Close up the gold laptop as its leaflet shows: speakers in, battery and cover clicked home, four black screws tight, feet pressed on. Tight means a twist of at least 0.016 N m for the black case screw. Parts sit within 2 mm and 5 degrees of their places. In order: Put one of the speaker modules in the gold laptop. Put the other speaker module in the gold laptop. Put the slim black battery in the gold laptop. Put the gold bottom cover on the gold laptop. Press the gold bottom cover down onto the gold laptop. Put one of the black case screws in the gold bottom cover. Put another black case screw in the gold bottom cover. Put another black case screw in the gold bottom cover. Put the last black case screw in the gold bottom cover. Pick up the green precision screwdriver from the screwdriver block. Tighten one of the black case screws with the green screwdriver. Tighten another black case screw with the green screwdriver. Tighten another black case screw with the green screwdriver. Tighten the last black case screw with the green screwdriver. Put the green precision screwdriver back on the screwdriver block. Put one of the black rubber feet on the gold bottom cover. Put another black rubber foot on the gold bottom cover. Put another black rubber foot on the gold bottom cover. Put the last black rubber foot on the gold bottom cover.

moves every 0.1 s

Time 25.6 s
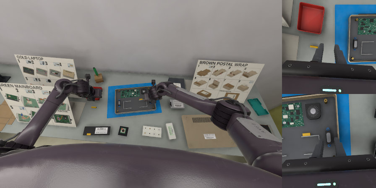C558 R517692358496594535599500510028e574596288 L427671352500594534600500500028e397607256

hold
R513490495500504500500 L502501488500491500540
R526479491499508500500 L502505476499480500540
R536472489499511500500 L502507467499472500540
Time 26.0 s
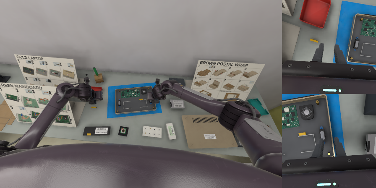C558 R524686356499594535600500502028e580595286 L427673345493594533598500521028e398608252

R539469488500513500500 L502507463499468500540e517514473
R538470488500513500500 L502508461499466500540e522516472
R534473489499512500500 L502509461498466499537e522513473
R525480492499509500500 L502510461498466499500e520509474
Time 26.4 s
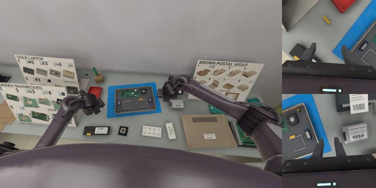C558 R539673352506594534599500484028e593592281 L427677329480595523574499567075e405614239

R515488495500505500500 L502510461499466499500e516506475
R507495497 L502510460499466499500e514504475
R502498498499501500500 L502509461499467499500e514502476
L503508464499470499500
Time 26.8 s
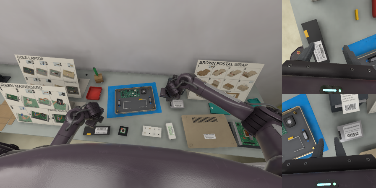C558 R542671351507594533598500480028e596591279 L428681311473596509531500595076e412615227

R500499500500500500500 L503507469499474499500
R500499500 L502505477500480500500
L501503485500487500500
L501501492
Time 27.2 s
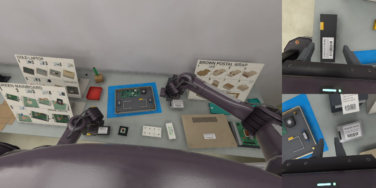C558 R542671351506594533598500481028e596591280 L429683303472596501505500600076e415614220

L501500497500499500500
hold
hold
hold
L496513499500498500500
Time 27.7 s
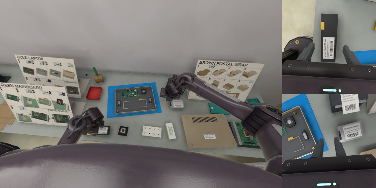C558 R542671351506594533598500481028e596591279 L429683302472596501505500600076e415614220

L492527499500496500500
L491527499500497500500
L493520499
L495515499
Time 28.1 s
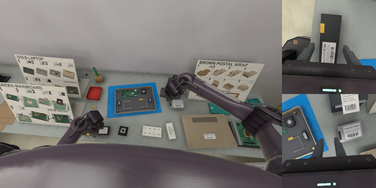C558 R542671351507594533598500481028e596591279 L426694302472596500500500600076e410613224

L497512499
L499507499
hold
L500499499500499500500
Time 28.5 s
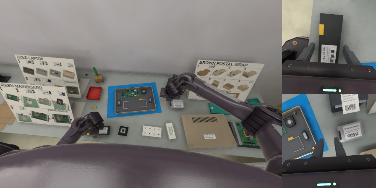C558 R542671351506594533598500481028e596591279 L425698303472596500500500600076e408613226

L500499499500499500460
L500499499500500500460
L500499499500500500460
hold
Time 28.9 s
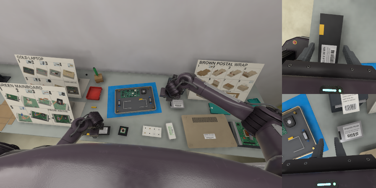C558 R542671351507594533598500481028e596591279 L425698302472596500499500600069e408613226

hold
L500500499500500500460
L500500499500500500490
L500500499500500500490
L500500499500500500490
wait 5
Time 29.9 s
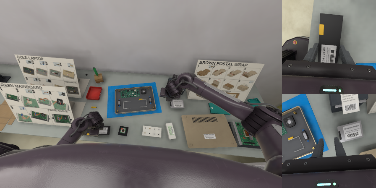C558 R542671351506594533598500481028e596591279 L425698303472596499499500600055e408613226

L500492499
L501484500500502500500
L506476504501511500500
L511471509501521500500
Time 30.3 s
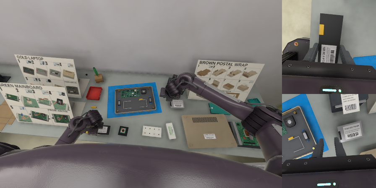C558 R542671351506594533598500481028e596591279 L426690304473596503512500599055e409613224

L514470513500528500500
L517472515500531500500
L519475517500533500500
L521479518500533500500
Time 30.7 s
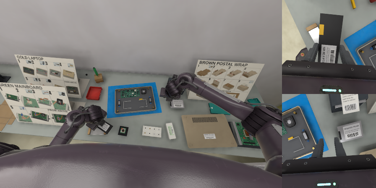C558 R542671351507594533598500481028e596591279 L434678311477596516557500582055e409613226

L524485519500533500500
L526490520500533500500
L527494522500532500500
L529497523500532500500e497502531
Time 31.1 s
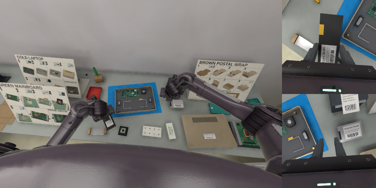C558 R542671351506594533598500481028e596591279 L446675321487596525590501544055e408615236

L530499523500533500500e496500532
L530499522500533499500e497499534
L530499522500532499500e499498535
L530499522500533500500e502498535
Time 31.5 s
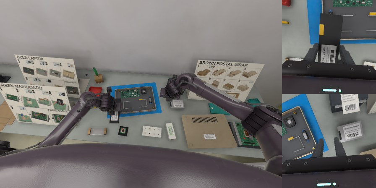C558 R542671351507594533598500481028e596591279 L459675331501596527600501494055e407615250

L530498521500533499500e505498535
L529498521500532499500e508497535
L529499521500532500500e511496535
L528501520500533500500e513495535
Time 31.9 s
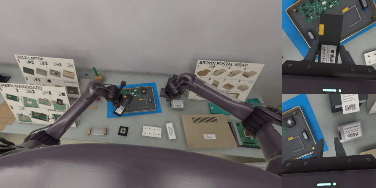C558 R542671351507594533598500481028e596591279 L472675341514596523584500446055e410613265

L527506517500533499500e514494533
L524511516501533499500e515492531
L521516514501533500500e517491530
L519520512500532500500
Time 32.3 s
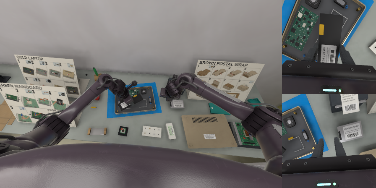C558 R542671350507594533598500481028e596591279 L483682348524596512546500411055e417610279

L516522509500529499500
L512520508501525499500
L508515505501519500500
L506508502501512500500e512490517
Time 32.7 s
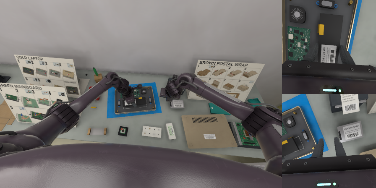C559 R542671350506594533598500481028e596591278 L488690351528596504513500401055e425606289

L502503500500506500500
hold
hold
hold
hold
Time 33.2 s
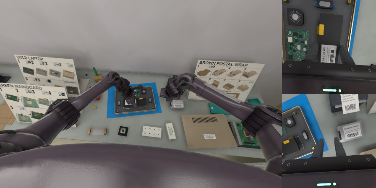C558 R542671350506594533598500481028e596591279 L488691352528596503510500400055e426604291

L500510498e505498504
L499520498e508497506
L499514499e506497505
hold
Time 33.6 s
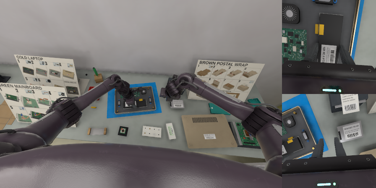C558 R542671350506594533598500481028e596591278 L488697352528596502510500401055e427603292

hold
hold
hold
hold
L500500499
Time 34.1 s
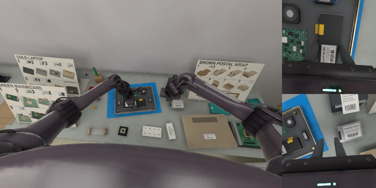C558 R542671350506594533598500481028e596591279 L488697352528596503510500401055e427603293

L500502499
L500504498e505496506
L500506498e505495507
L498507499e506496506
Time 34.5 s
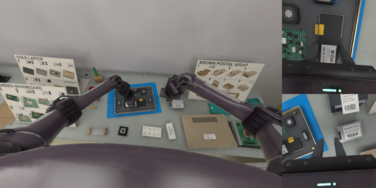C558 R542671350506594534598500481028e596591279 L488698352528596503510500401055e427602294

L498509498e508498505
L498509498
hold
hold
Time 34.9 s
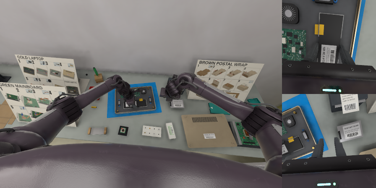C558 R542671351506594534598500481028e595591280 L488699353528596503510500401055e428601296

hold
L498503498
L498498498
L498497498500500501500e500496503
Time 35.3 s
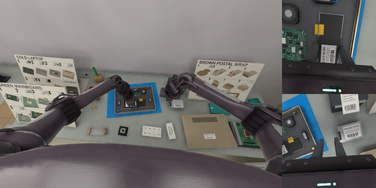C558 R542671351506594533598500481028e595591279 L488698352528596503510500401055e427601294

Le502495505
hold
hold
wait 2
L499498499
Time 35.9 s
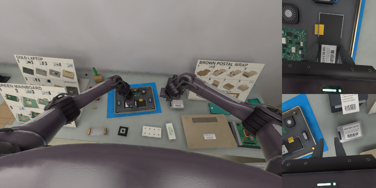C559 R542671350506594533598500481028e596591278 L488699351528596503510500401055e426601295

L499499499500500501513
hold
hold
hold
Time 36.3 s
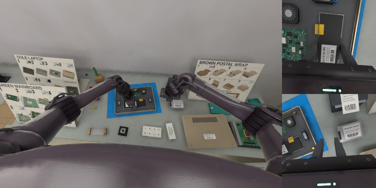C558 R542671350506594533598500481028e596591279 L488699352528596503510500401068e427601295

hold
hold
L499498498
L498492498
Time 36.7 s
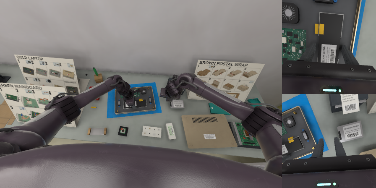C558 R542671350506594533598500481028e596591279 L488698352527596503510500401068e427600295

L496486498
L495482498
L495483498
L497490499
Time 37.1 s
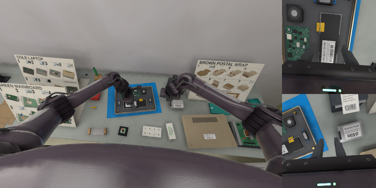C558 R542671350506594533598500481028e596591279 L486691351527596503510501401068e422599295

L499496499
hold
hold
L486495494500490499472
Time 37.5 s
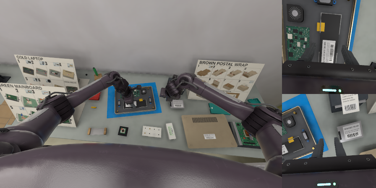C558 R542671350506594533598500481028e595591279 L485691351527596504512500401068e421599295

L471490490501480499500
L459487486501473499500
L455485484501469498500
L453484485501468499500
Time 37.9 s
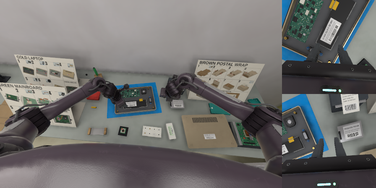C558 R542671350507594533598500481028e596591279 L468685346525596516553501415041e403599282

L453484485501468499500
L454485485502468499500
L453485484502467499500
L453485483501467499500
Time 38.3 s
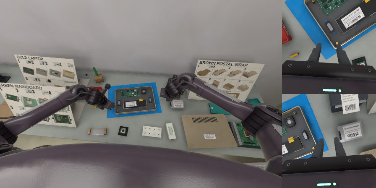C558 R542671351506594533598500481028e596591279 L446678339515595529587501451040e386592268

L453485483501468499500
L457485485501471499500
L463487487501474499500
L472491490501480500500
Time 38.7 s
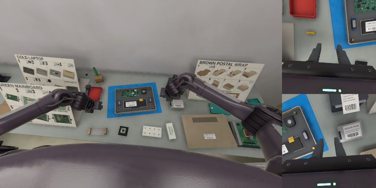C558 R542671351507594533598500481028e596591279 L428672334503594534600500492040e377581259

L482494493501487500500
L491497496500494500500
L498498498
hold
hold
